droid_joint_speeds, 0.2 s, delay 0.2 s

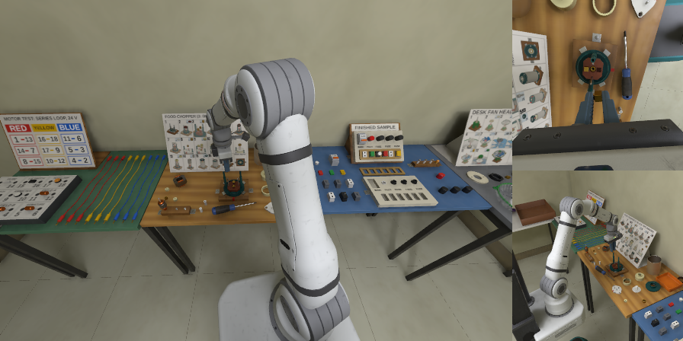R joints -15 25 101 0 54 103, 566 137 179, 0 0 -100, -100 -3 0, 13. Torso joints 477. Base. Camera 3 133 710, 69 -15 -71, -21 -98 0

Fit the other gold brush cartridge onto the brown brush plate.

[0.08, 0.02, 0.18, -0.03, -0.23, 0.61, 1.00, 0.000, 0.000, 0.000, 0.00]
